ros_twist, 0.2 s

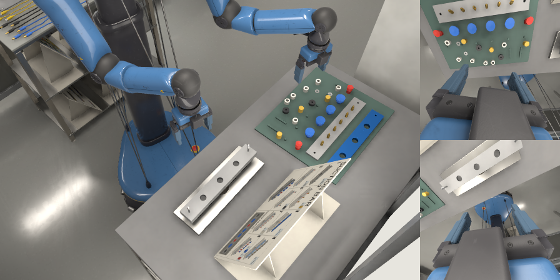R 461 -10 253, 0 0 -100, 0 -100 0, 94. L 439 463 221, 0 0 -100, 0 -100 0, 94. Base. Camera 1060 -259 1207, -48 25 -84, 51 86 -4

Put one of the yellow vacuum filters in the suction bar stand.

right_twist: {linear: {x: 0.000, y: 0.000, z: 0.000}, angular: {x: 0.00, y: 0.00, z: 0.00}}
right_gripper: {position: 0.094}
left_twist: {linear: {x: 0.000, y: 0.000, z: 0.000}, angular: {x: 0.00, y: 0.00, z: 0.00}}
left_gripper: {position: 0.094}
cmd_vel: {linear: {x: 0.049, y: 0.109}, angular: {z: -0.53}}
